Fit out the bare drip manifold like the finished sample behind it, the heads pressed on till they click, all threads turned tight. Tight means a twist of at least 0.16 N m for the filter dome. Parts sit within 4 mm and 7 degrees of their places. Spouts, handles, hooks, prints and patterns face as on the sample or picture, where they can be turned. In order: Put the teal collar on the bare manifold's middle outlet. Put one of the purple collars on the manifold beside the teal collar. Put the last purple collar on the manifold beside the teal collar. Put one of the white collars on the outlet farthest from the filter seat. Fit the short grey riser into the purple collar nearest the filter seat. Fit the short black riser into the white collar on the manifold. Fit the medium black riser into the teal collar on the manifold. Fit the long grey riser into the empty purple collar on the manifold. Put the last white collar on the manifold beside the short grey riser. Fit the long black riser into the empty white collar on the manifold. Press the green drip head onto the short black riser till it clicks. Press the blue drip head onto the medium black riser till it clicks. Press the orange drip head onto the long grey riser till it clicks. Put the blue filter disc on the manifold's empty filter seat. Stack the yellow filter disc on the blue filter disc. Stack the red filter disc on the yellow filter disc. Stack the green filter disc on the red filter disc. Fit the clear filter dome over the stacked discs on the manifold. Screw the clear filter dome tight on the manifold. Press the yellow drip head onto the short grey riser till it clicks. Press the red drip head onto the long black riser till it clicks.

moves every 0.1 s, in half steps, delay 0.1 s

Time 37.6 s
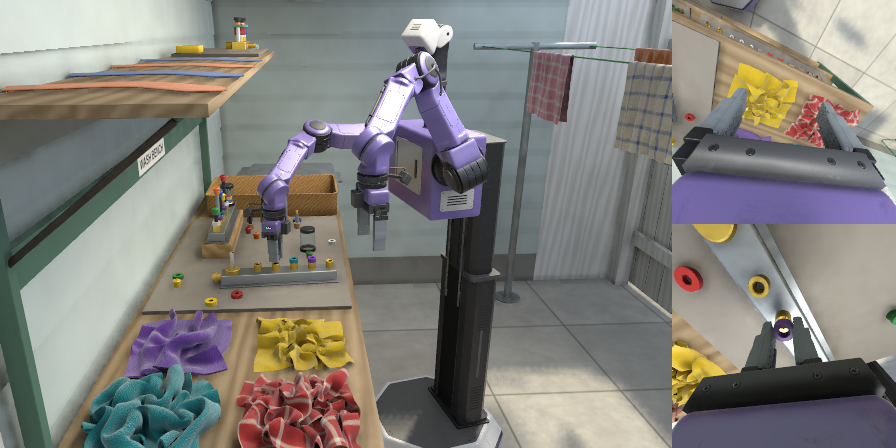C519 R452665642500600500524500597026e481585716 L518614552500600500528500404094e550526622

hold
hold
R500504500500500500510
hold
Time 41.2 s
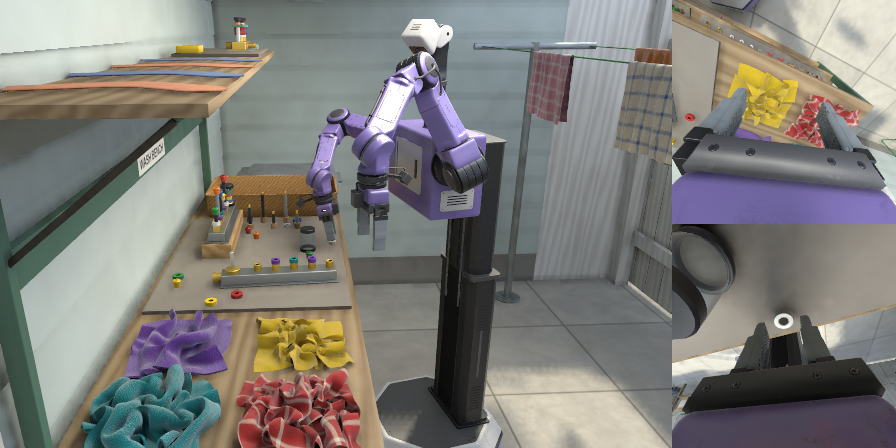C519 R495676718521598499507500600043e502585791 L518614552500600500528500404094e550526622

R501528502
hold
hold
hold
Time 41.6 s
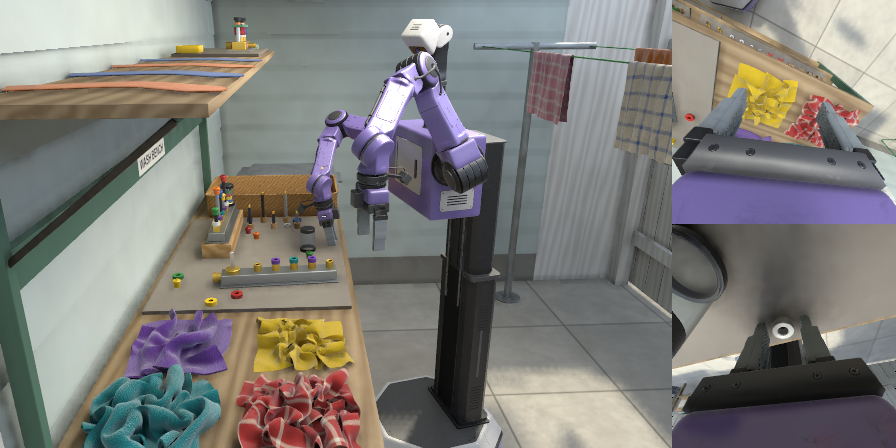C519 R495680718521598498507500600043e501586790 L518614552500600500528500404094e550526622

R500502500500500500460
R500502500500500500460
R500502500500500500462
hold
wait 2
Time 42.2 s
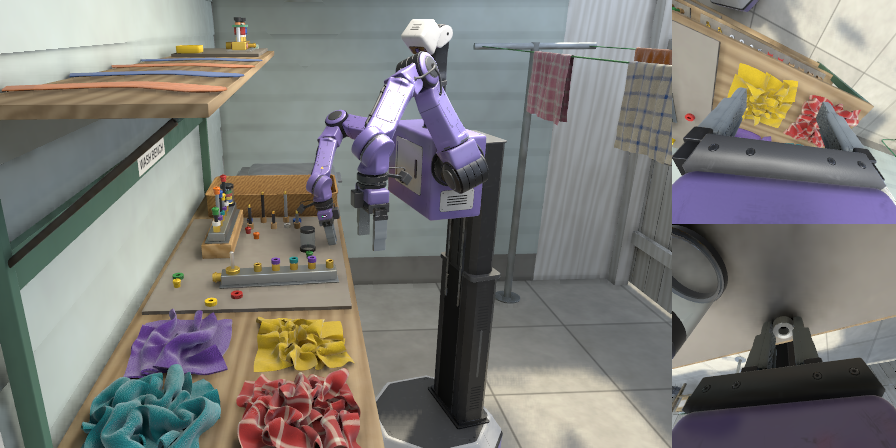C519 R495680718521598498507500600026e501586790 L518614552500600500528500404094e550526622

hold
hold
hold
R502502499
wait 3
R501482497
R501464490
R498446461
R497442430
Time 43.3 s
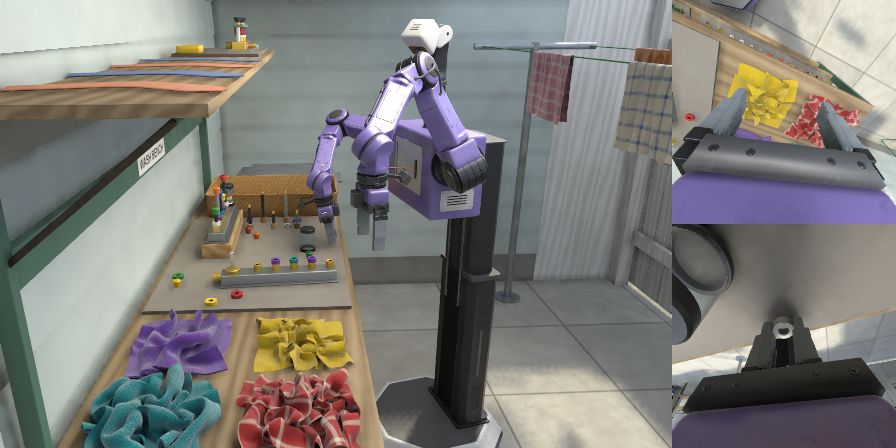C519 R495674715521598498507500600026e501584790 L518614552500600500528500404094e550526622

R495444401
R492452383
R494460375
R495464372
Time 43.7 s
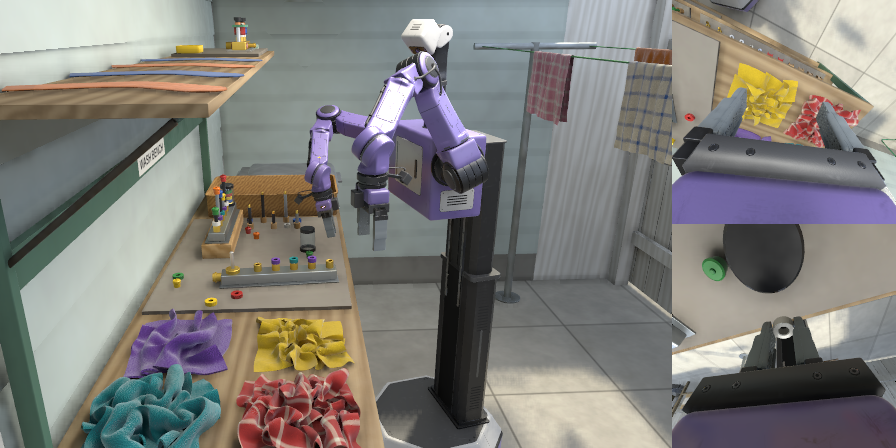C519 R494664695521598499507499600026e488579773 L518614552500600500528500404094e550526622

R495468372
R496472371
R496476371
R494482370
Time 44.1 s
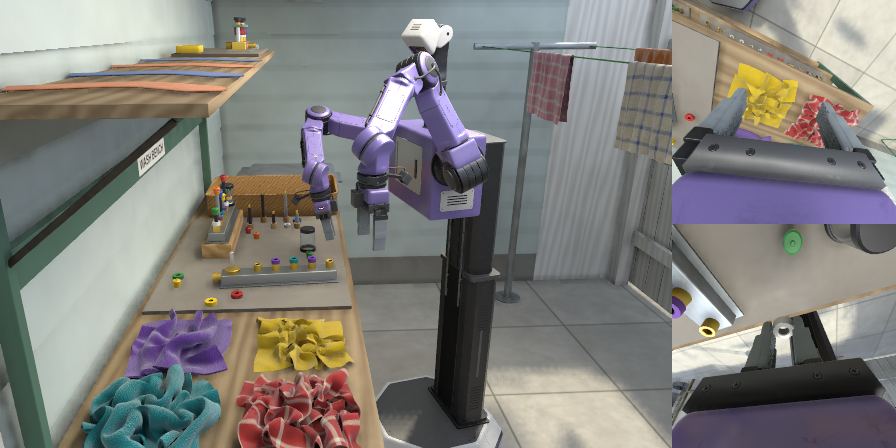C519 R494658672522598499507499600026e480577751 L518614552500600500528500404094e550526622

R493488373
R492494383
R496504410
R495512438
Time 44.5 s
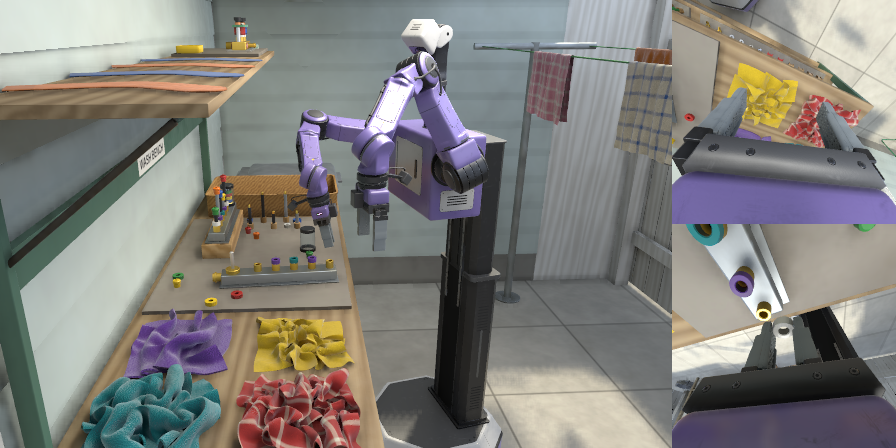C519 R493656650522598499507499600026e479578731 L518614552500600500528500404094e550526622

R497514471
hold
R497504499
hold
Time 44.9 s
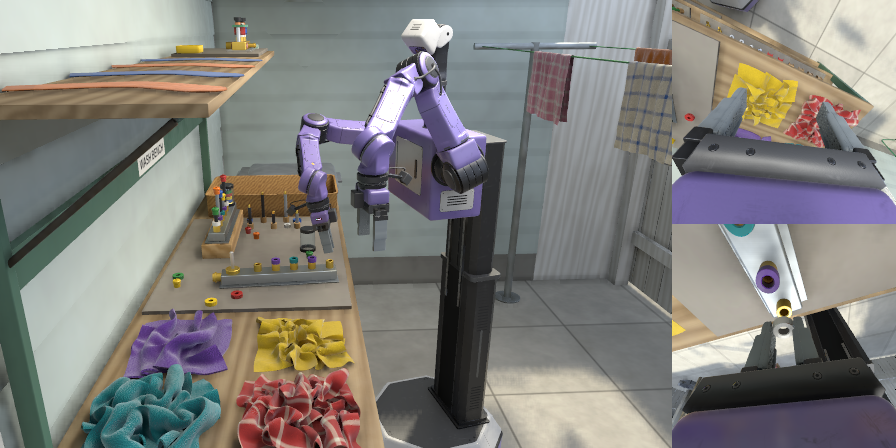C519 R493658646522598498507500600026e479579727 L518614552500600500528500404094e550526622

hold
R503512501
R504522502
R507532503
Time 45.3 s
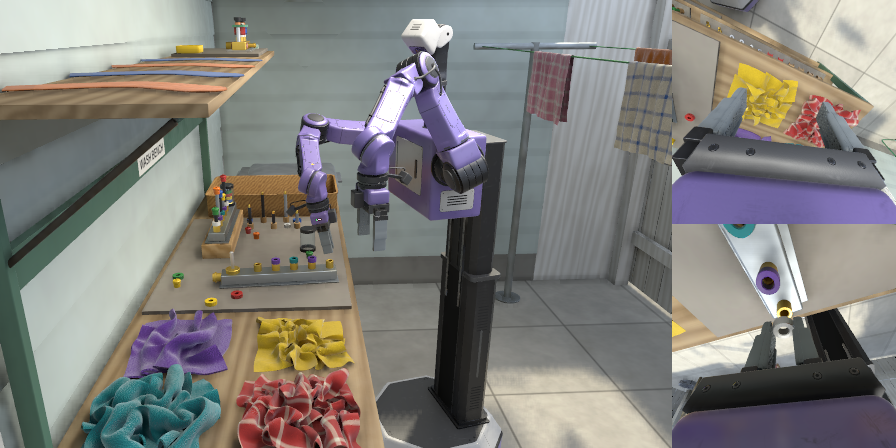C519 R493659646521598498507500600026e479580727 L518614552500600500528500404094e550526622

R507538503
R506534501
R500526500
R500514500
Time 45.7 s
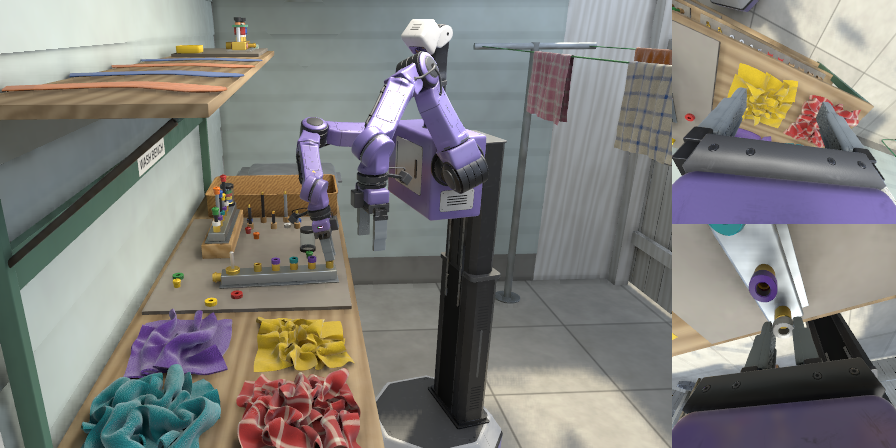C519 R494665646522598498507500600026e479583726 L518614552500600500528500404094e550526622

hold
hold
R500504500500500500510
hold
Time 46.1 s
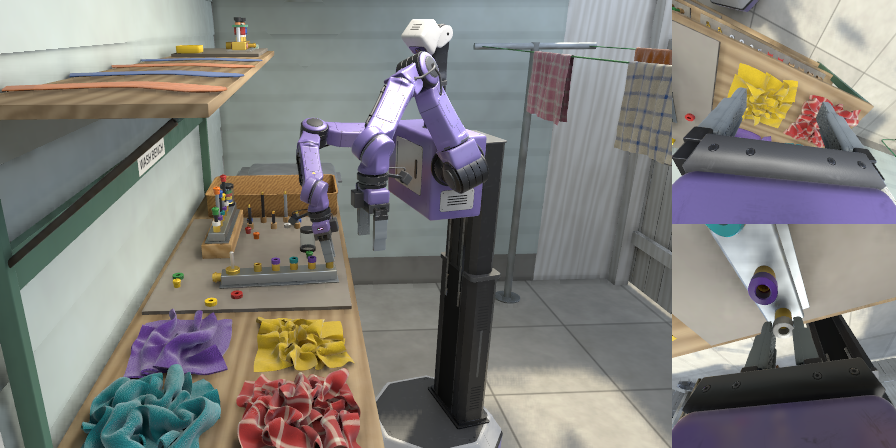C519 R494665646522598498507500600027e479583726 L518614552500600500528500404094e550526622

hold
hold
R500492500
R500474500
R495458518501500502500
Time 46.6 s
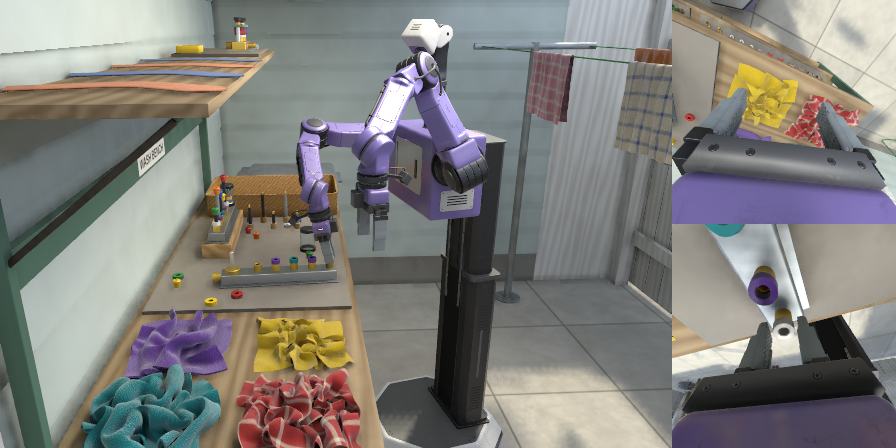C519 R494665646521598498507500600036e479583726 L518614552500600500528500404094e550526622

R485450550501500504500
R477456585501500504500
R469466609501500504500
R467478620502500506500
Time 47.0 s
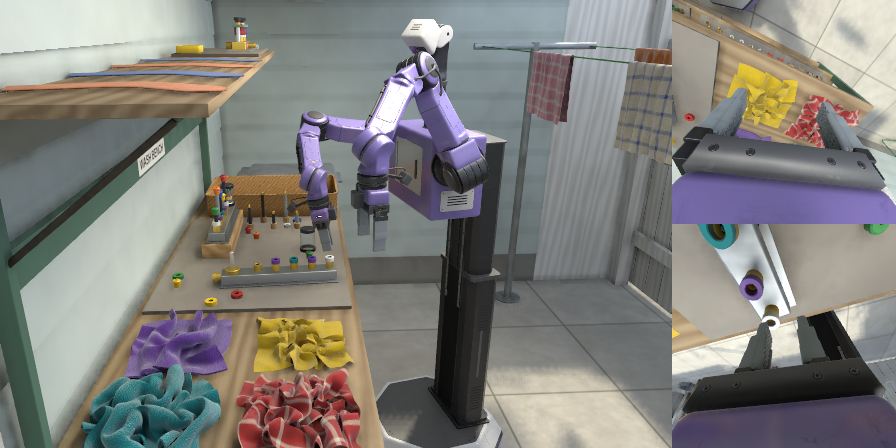C519 R491656656519598498507500600036e479576740 L518614552500600500528500404094e550526622

R464484624502500506500
R466490623502500506492
R466492623502500506500
R466494623502500506500
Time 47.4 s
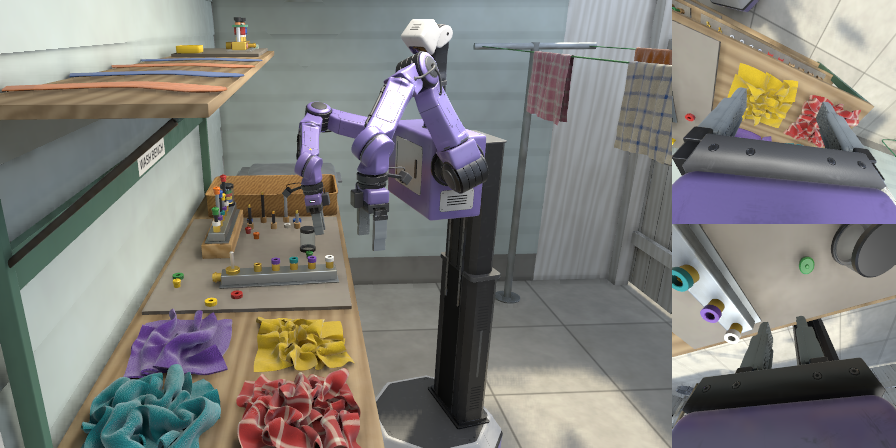C519 R484652679515599498507501600028e484573762 L518614552500600500528500404094e550526622

R465496626502500506500
R464498627504500507500
R464500627503500508500
R464500624503500508500
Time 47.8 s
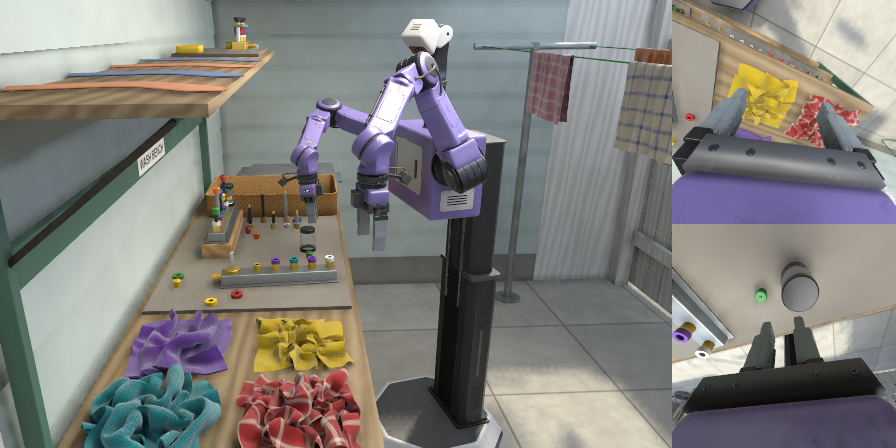C519 R477651702510599498507501600028e496573782 L518614552500600500528500404094e550526622

R464502624502500506500
R464502624503500505500
R465504626503500505500
R465506626504500507500
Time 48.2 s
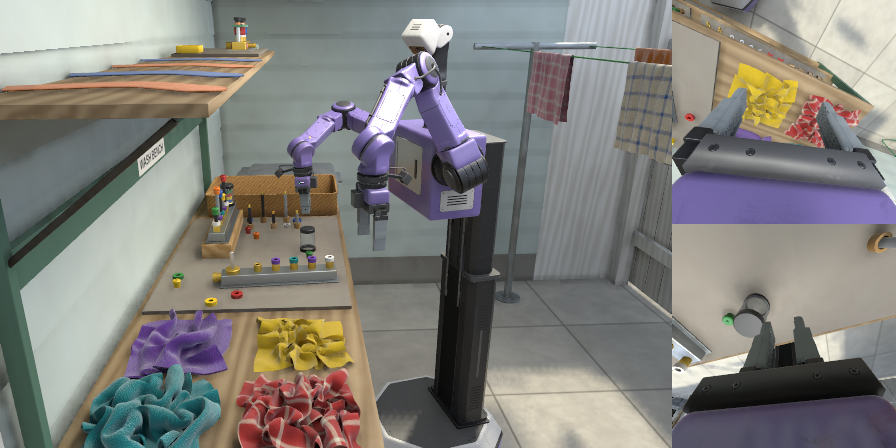C519 R470651725506600498507501600028e511580797 L518614552500600500528500404094e550526622

R464510627503500508500
R463512622503500508500
R467516617
R472518600503500505500
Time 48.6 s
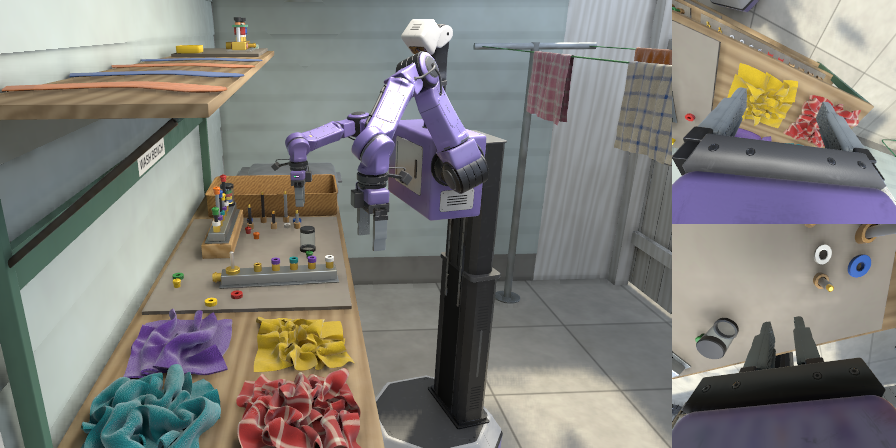C519 R463652747501600499507501600028e525593805 L518614552500600500528500404094e550526622

R479522574
R488518544
R494512520
hold
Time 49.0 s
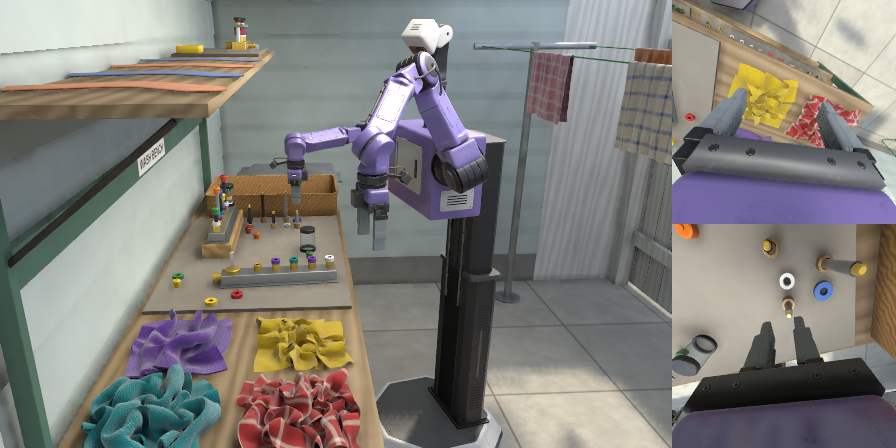C519 R460655759500600499507501600028e530597806 L518614552500600500528500404094e550526622

hold
hold
R498514501
R498528501
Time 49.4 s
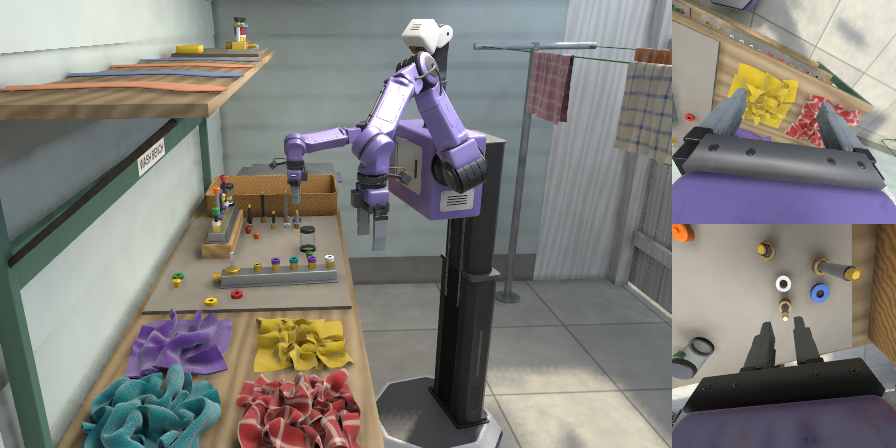C519 R459656760500600500507500600028e529597806 L518614552500600500528500404094e550526622

R498546504
R498554504
R498554504
R499550503
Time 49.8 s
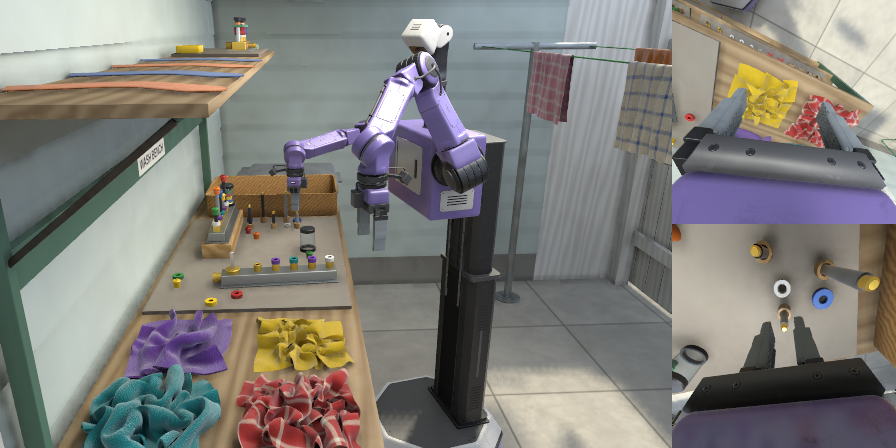C519 R459664761500600500507500600028e528596806 L518614552500600500528500404094e550526622

R500542500
R500534500
R500520500
hold
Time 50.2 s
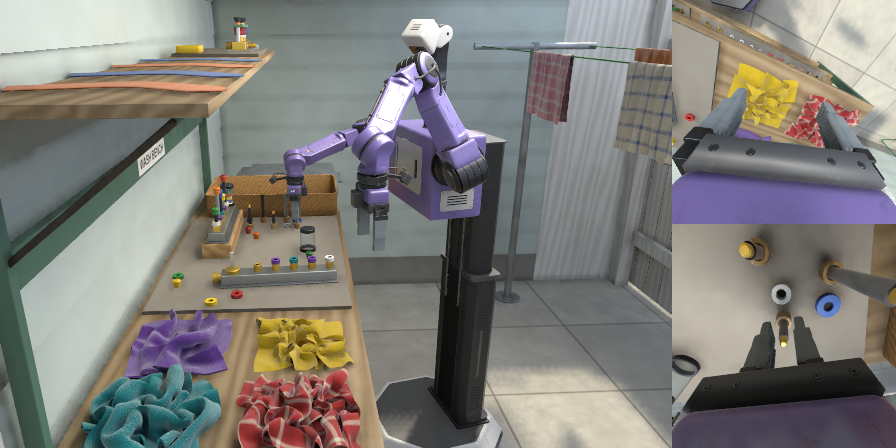C519 R459671761500600500507500600028e527595806 L518614552500600500528500404094e550526622

hold
R502502499500500500472
hold
hold
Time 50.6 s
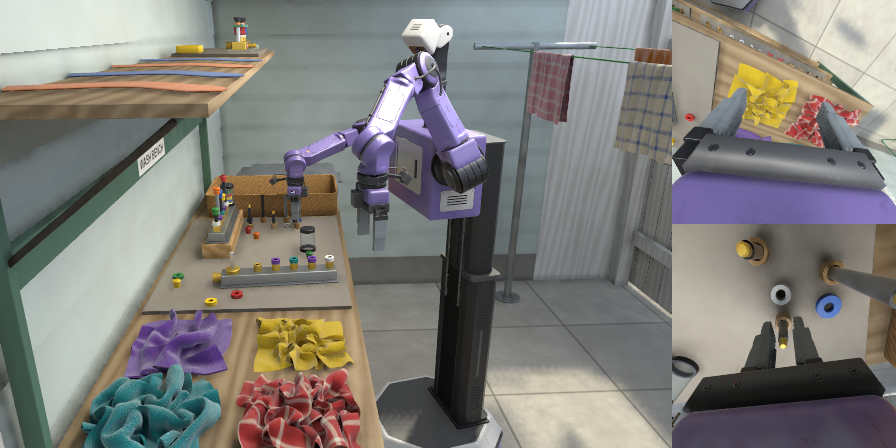C519 R459671761500600500507500600011e527595806 L518614552500600500528500404094e550526622

hold
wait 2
R500484500
R499464496501500502500
R498442475
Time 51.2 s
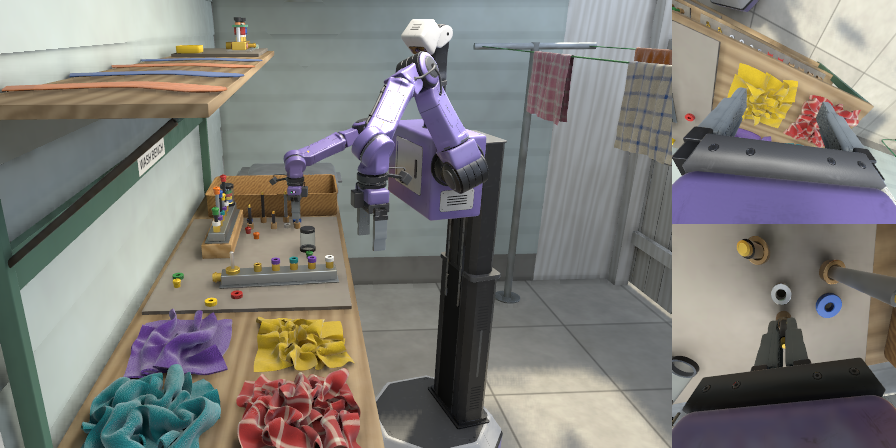C519 R459669761500600500507500600011e528596806 L518614552500600500528500404094e550526622

R495432446
R494440411
R493454387
R491468374e412422453
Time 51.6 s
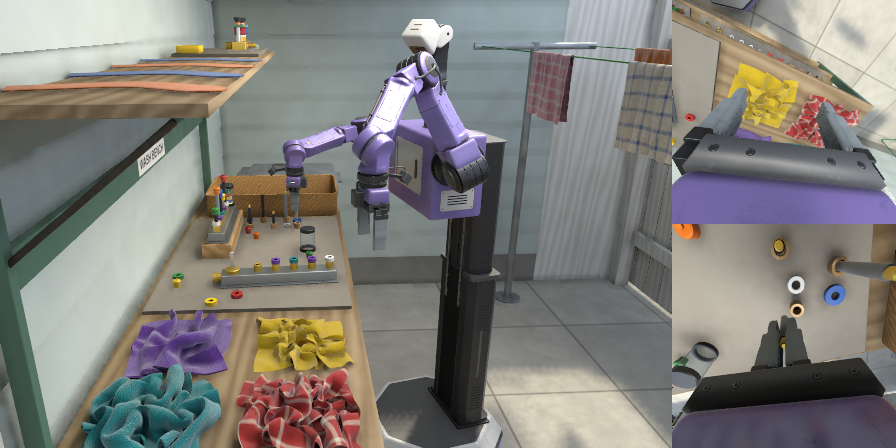C519 R458658750499600501507499600011e519587803 L518614552500600500528500404094e550526622

R490474372e410430440
R491480370e411444430
R491480370
R491484367
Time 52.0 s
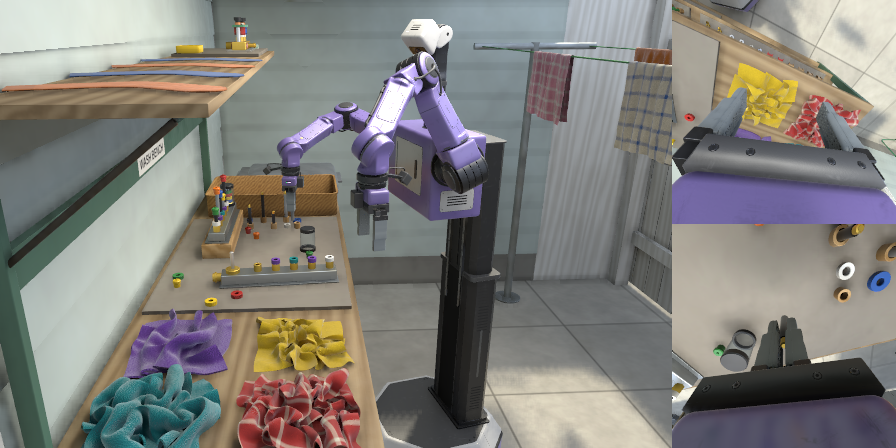C519 R457652726499600501507499600011e502575790 L518614552500600500528500404094e550526622

R491486367
R491486367
R490486368
R491488370
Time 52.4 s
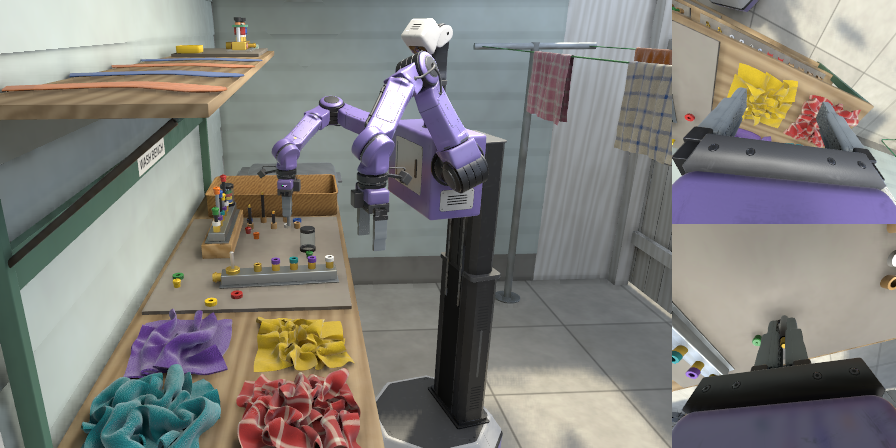C519 R455649702499600501507499600011e489570771 L518614552500600500528500404094e550526622

R491490370
R491492367
R491494367
R490496368
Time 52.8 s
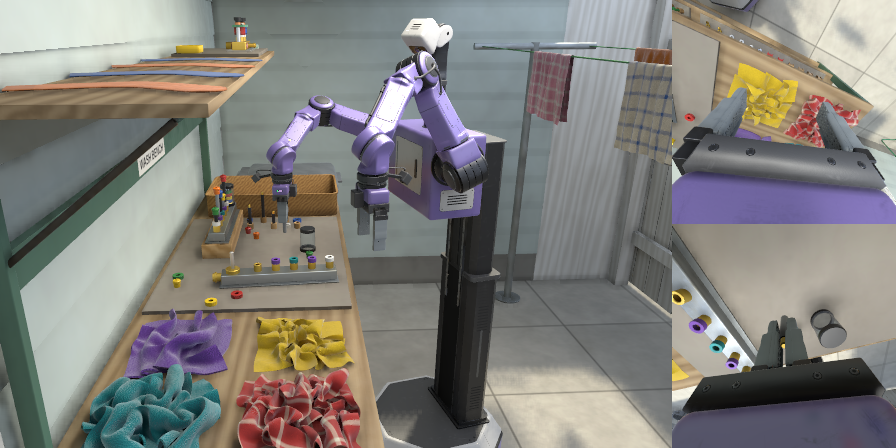C519 R454647677500600501507499600011e482569749 L518614552500600500528500404094e550526622

R490498368
R490500372
R491504381
R493512409
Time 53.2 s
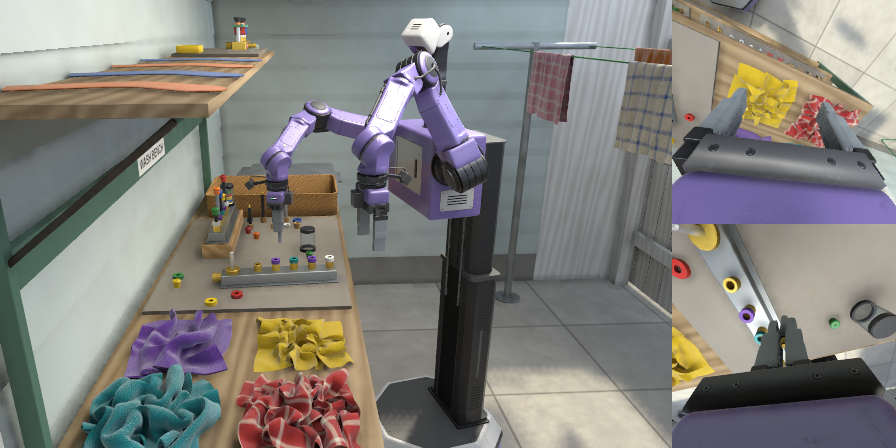C519 R453646653500600501507499600011e480572727 L518614552500600500528500404094e550526622

R494516437
R496514469
hold
R497502499
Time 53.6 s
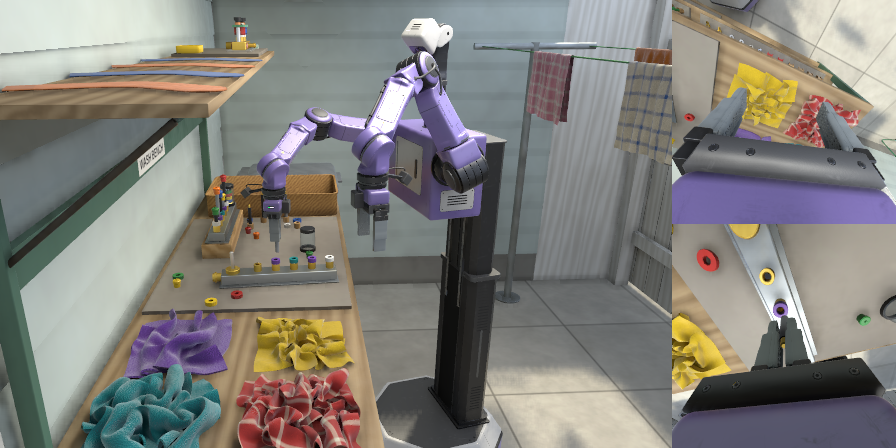C519 R452648642499600501507499600011e481574719 L518614552500600500528500404094e550526622

hold
hold
R498516497
R497530495499500503500
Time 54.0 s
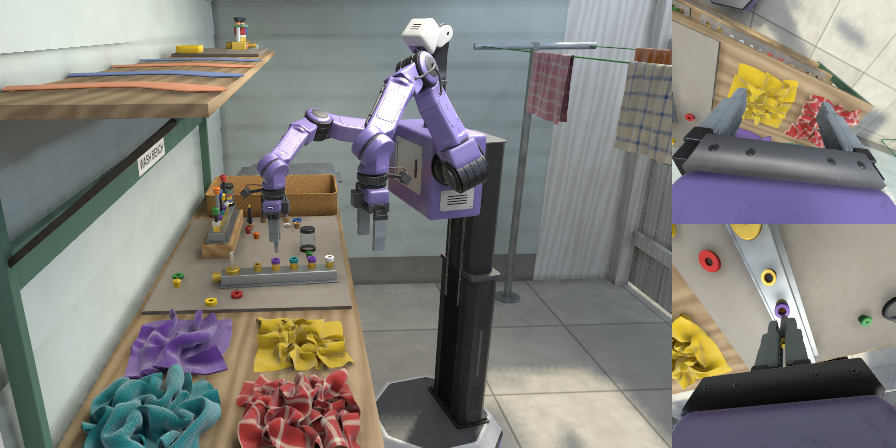C519 R452648642499600500507500600011e481575718 L518614552500600500528500404094e550526622

R495536496
R496532498
R498528501
R500528500
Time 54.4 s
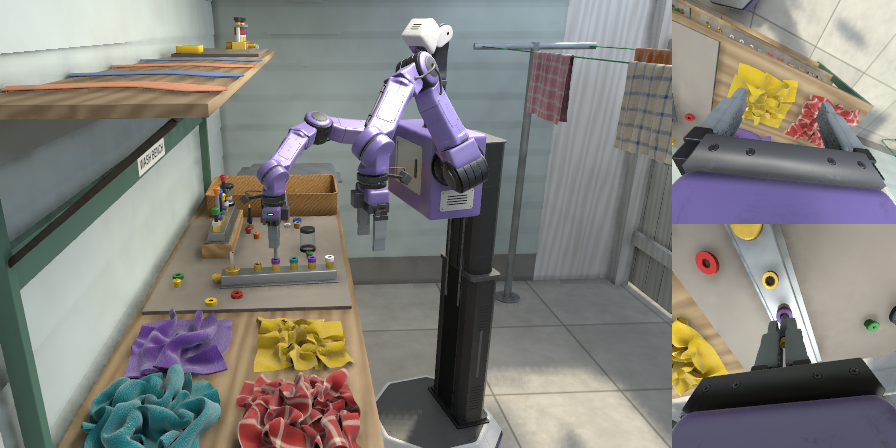C519 R451654642498600500507500600011e481578717 L518614552500600500528500404094e550526622

R500532500
R502536499
R501538502
R501542502
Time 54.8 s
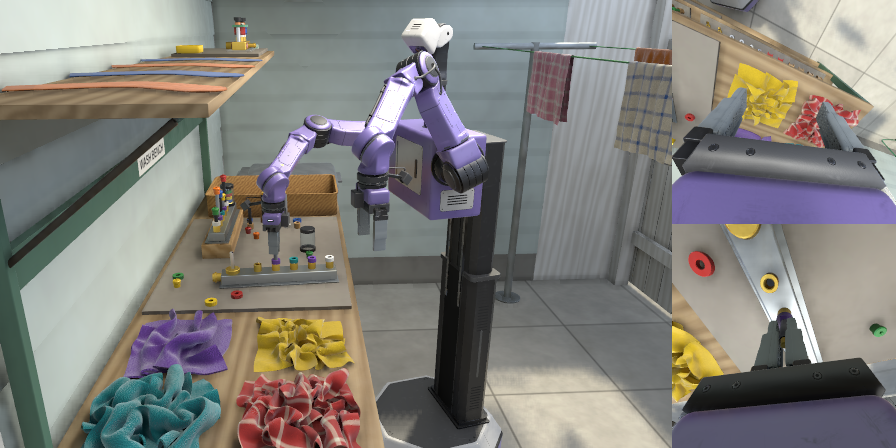C519 R451659641498600500507500600011e481581717 L518614552500600500528500404094e550525622

R501546502
R500544500
R501536502
hold
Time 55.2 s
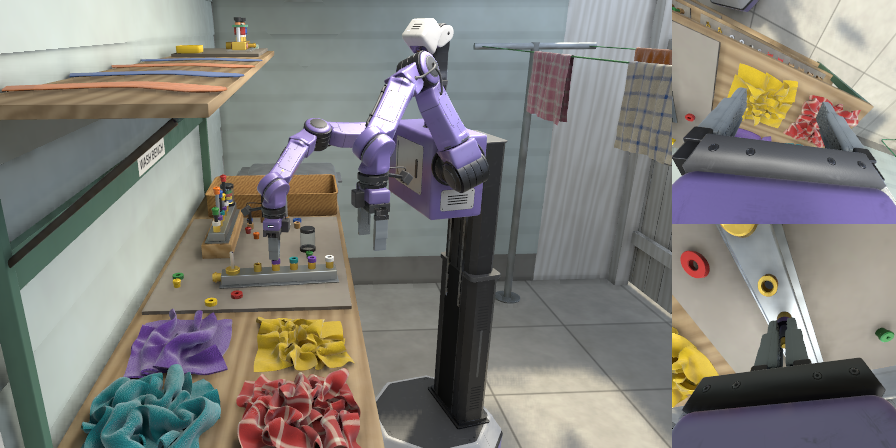C519 R451662642498600500508501600011e481583716 L519614552500600500528500404094e550525622

hold
hold
hold
R501534502
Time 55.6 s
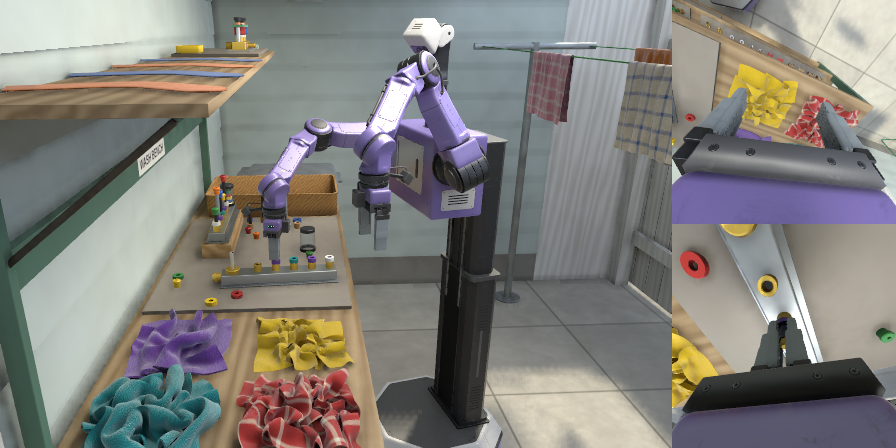C519 R451662642497600499508501600011e481583716 L519614552500600500528500404094e550526622

R501538502
hold
hold
R500536500
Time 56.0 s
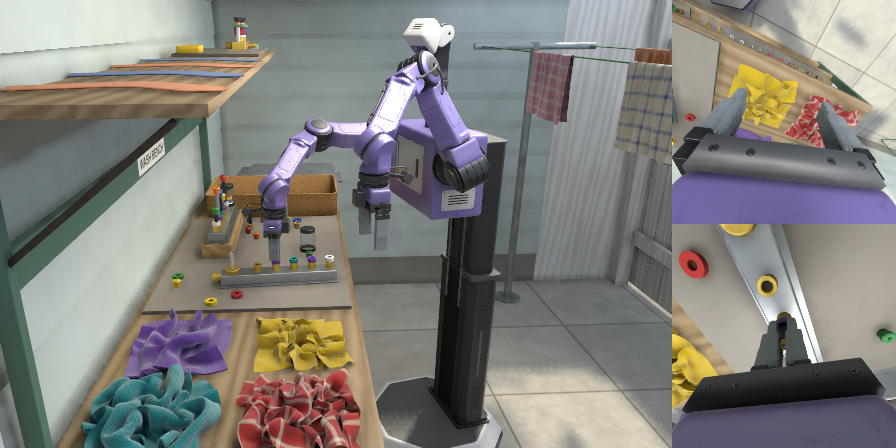C519 R451663642497600500508501600011e481583716 L519614552500600500528500404094e550526622

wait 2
R501520502
R501506502
R501502502
R501502502502500499510
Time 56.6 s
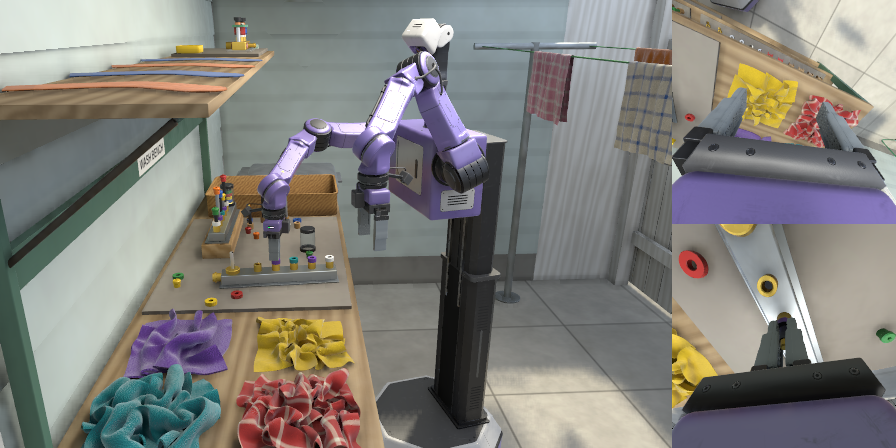C519 R451663642498600500507500600011e481583716 L518614552500600500528500404094e550526622

hold
hold
hold
R499500498
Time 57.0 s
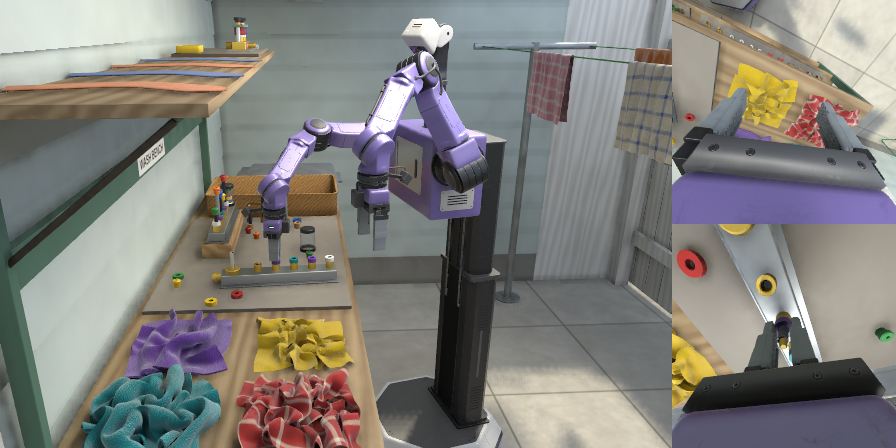C519 R451663642498600500508500600021e481583716 L518614552500600500528500404094e550526622

R499486498
R499468503
R498444516
R498430533
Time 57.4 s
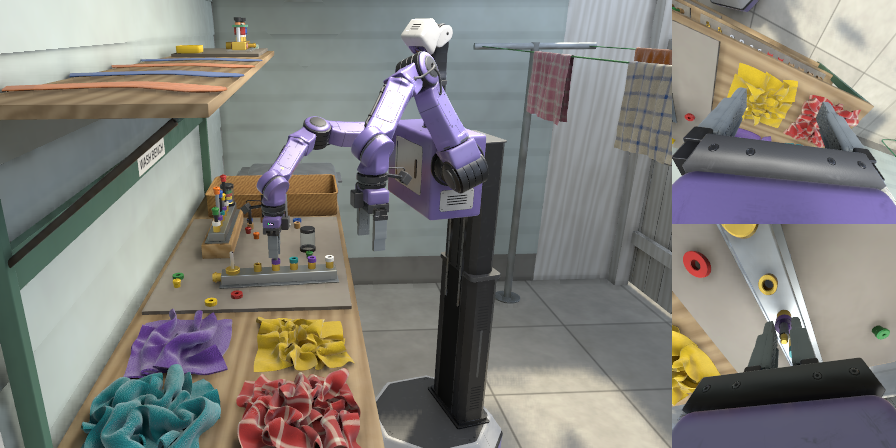C519 R451657642498600500508500600021e481579718 L518614552500600500528500404094e550526622

R493436567
R491454595
R486474617
R485484622501500497507
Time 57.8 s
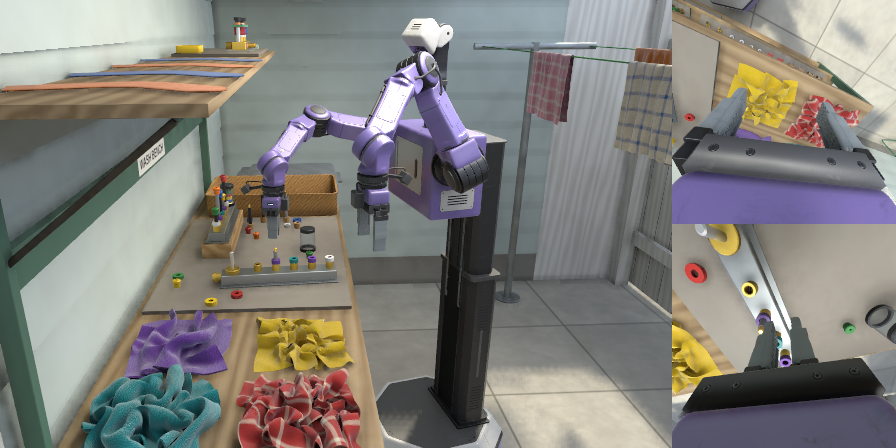C519 R449647657497600500507500600021e480572733 L518614552500600500528500404094e550526622

R486492624
R486496621
R486500621
R488504623
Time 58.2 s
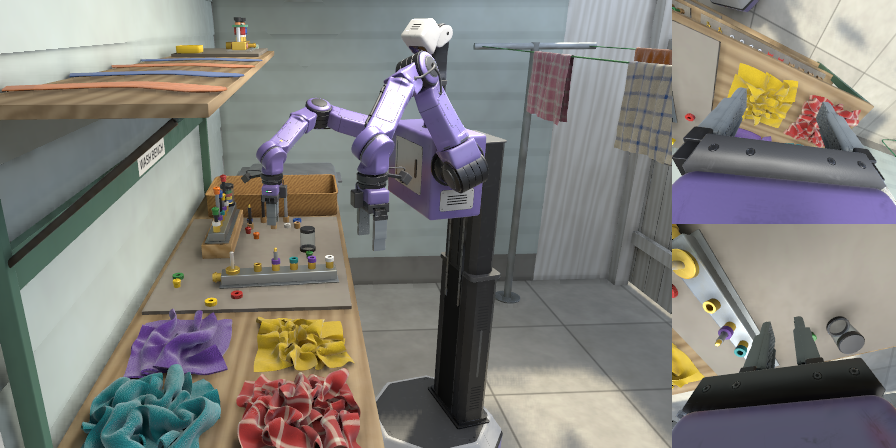C519 R446645680498600500507500600028e482569753 L518614552500600500528500404094e550526622

R486506624
R486508624501500497500
R485508622
R486510621
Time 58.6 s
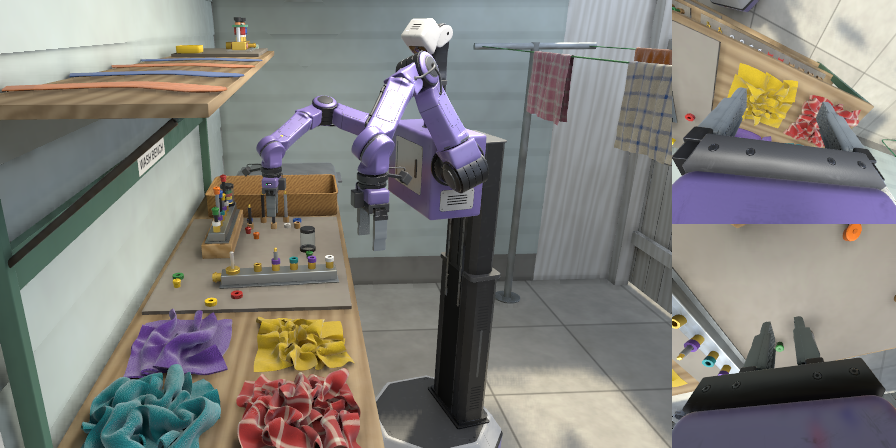C519 R444646703499600500507501600028e489570771 L518614552500600500528500404094e550526622

R486512621
R486514621
R486514621
R485516622502500499500
